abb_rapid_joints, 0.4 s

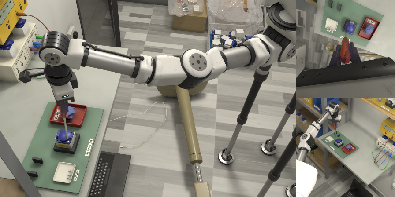R joints -19 98 67 36 -75 -104 157, 946 19 263, 10 -1 -99, 12 -99 2, 22. Torso joints 677. Base. Camera 883 662 1066, -18 -59 -79, -96 29 0
MoveAbsJ [-18.9,98.1,67.3,36.0,-75.1,-104.1,157.0], vmax, fine, tool0;
g_MoveTo 22.3;
Set_torso [677.3];
Set_base [0.0,0.0,0.0];

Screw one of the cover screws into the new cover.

MoveAbsJ [-18.7,97.0,64.5,36.4,-72.5,-104.7,106.3], vmax, fine, tool0;
g_MoveTo 0.3;
Set_torso [679.3];
